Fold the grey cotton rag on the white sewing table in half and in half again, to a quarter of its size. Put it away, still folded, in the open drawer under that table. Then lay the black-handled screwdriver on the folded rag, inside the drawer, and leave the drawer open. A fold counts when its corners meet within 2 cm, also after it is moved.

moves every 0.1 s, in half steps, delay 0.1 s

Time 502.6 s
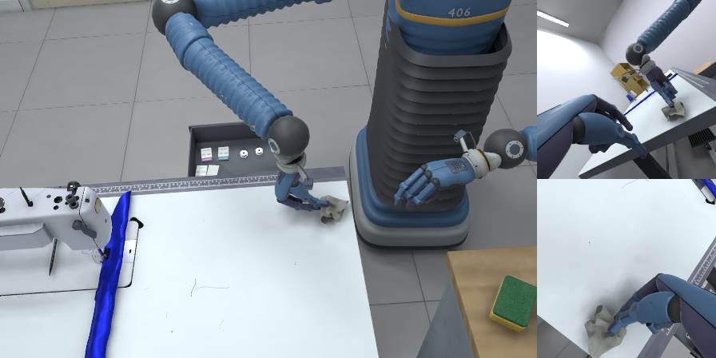C550 R513757444564577500423564497003t515521645i516539641m506539569r491536558e431687548 L559741431440578481573562529017t517481644i515433642m506466581r491468570e729712466

L425528476495506505500
L425526476495506505500e420520480
L427526477495504505500
L431526477495504505500
L446518482495504503500
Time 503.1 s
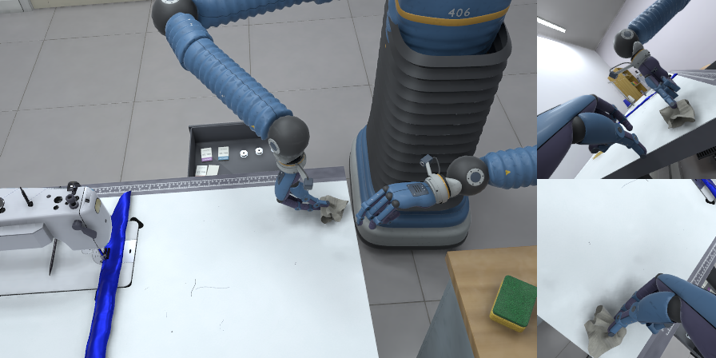C550 R513757444564577500423564497003t515521645i516539641m506539569r491536558e431687548 L538749424436575482571566523017t517481644i515433642m506466581r491468570e709719461

L463510489
L483504495498500502500
L496500501
hold
hold
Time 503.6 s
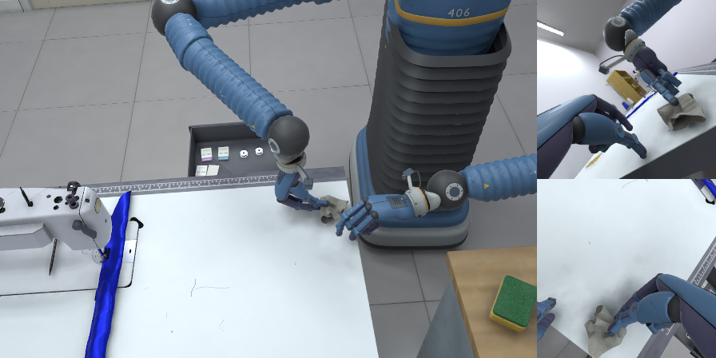C550 R513757444564577500423564497003t515521645i516539641m506539569r491536558e431687548 L529753421435573481571568520017t517481644i515433642m506466581r491468570e700722460

hold
hold
R500496500500494500500 L515496507500502500500
R500496498500486500500 L532498512500502498500
R499496496500478500500e504498487 L552500515503502496500
R499496494500470500500 L561506521503504494500t498503500m501500499
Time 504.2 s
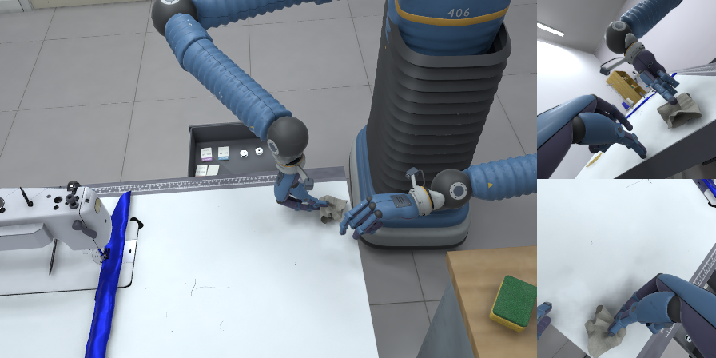C550 R512757444564576503424564494003t515521645i516539641m506539569r491536558e431687548 L532753422435574482571568520017t517481644i515433642m506466581r491468570e704721460

R499494492500466500500 L555520520503504494500
R499496492500464500500 L540534517501504492500t498502499m500499500
R500496490498462500500 L524536514501504492500m500499500
R502496490498462500500 L514526511501502494500
R502496490500464500500e512496470 L507514507t499503499
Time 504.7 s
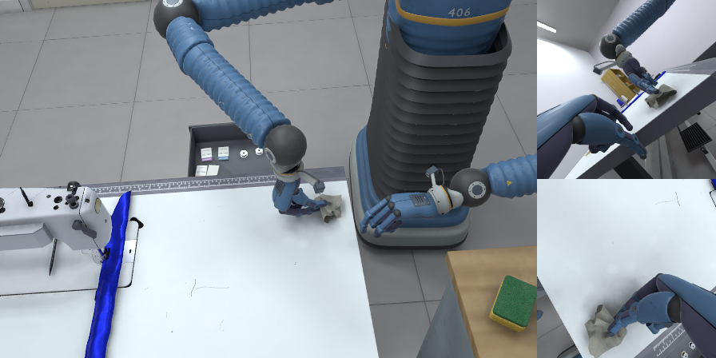C550 R512756442560576523430565470003t515521645i516539641m506539569r491536558e432687544 L544760427439578485575563518017t516482644i515433642m506466581r491468570e713715461

R504496491500464500500
R506494491500464502500 L502496502
R507496493500462502500
R507496493500462500500
R507496493500464500500
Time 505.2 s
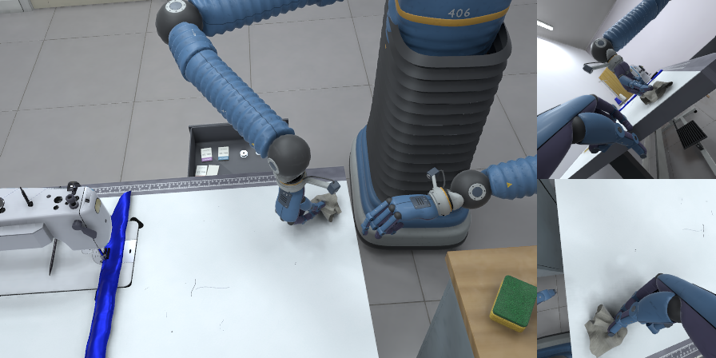C550 R512756440548577542444564448003t515521645i516539641m506539569r491536558e435687537 L545762427440578485576562519017t517481644i515433642m506466581r491468570e714716461

R507496493498464500500
R507496493498464500500
R510496492500464500500e516498468
R512496492500462500500e516496468
R509496494500462500500e516498470 Lm500500501
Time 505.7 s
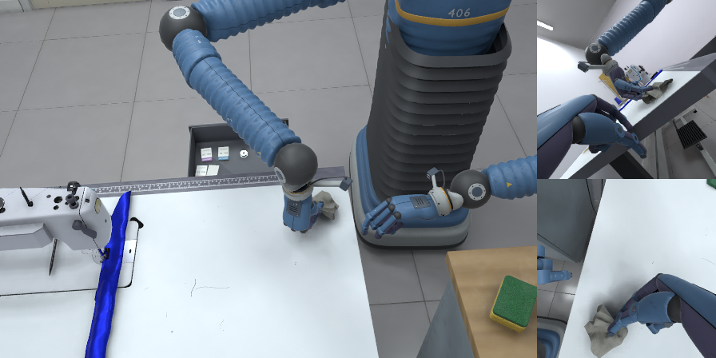C550 R512757439532576556465564432003t515521645i516539641m506539569r491536558e438687530 L545762427440579485576562519017t517481644i515433642m506466581r491468570e714715461

R509498494500464500500
R512496492500464500500
R511496494500464500500
R511496496500466500500
R511496496498468500500t500513500
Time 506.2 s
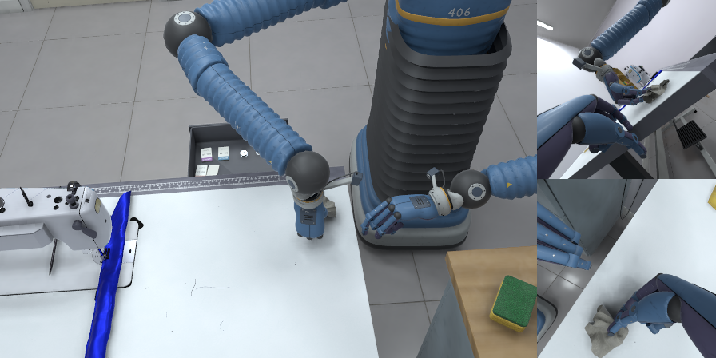C550 R514757437511576564490565424002t515521645i516539641m506539569r491536558e441687524 L545762427440579485576562519017t517481644i515433642m506466581r491468570e714715461

R509496497498474500500
R506496499500484502500
R502496498500492502500
R502496500500498500500
hold
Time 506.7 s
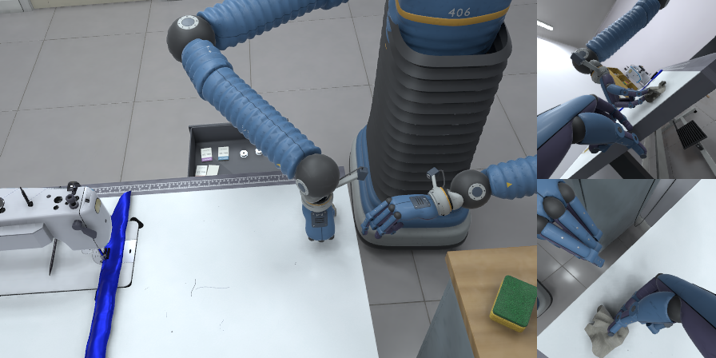C550 R514757436498577564505564424002t515521645i516539641m506539569r491536558e443687521 L545762427440578485576562519017t517481644i515433642m506466581r491468570e714715461

hold
hold
hold
R501488504494500499500
R501478506487502496500
R500464510477504492500e476490542
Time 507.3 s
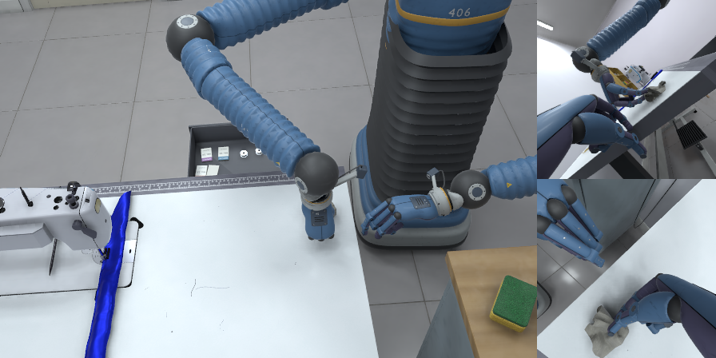C550 R514756436499578562505562422002t515521645i516539641m506539569r491536558e443687522 L545762427440578485576562519017t517481644i515433642m506466581r491468570e714715461

R499456514472506489500
R499452516468506486500
R499456518466506486500i502489495
R499460518464506483500
R500466520464504483500t500514500
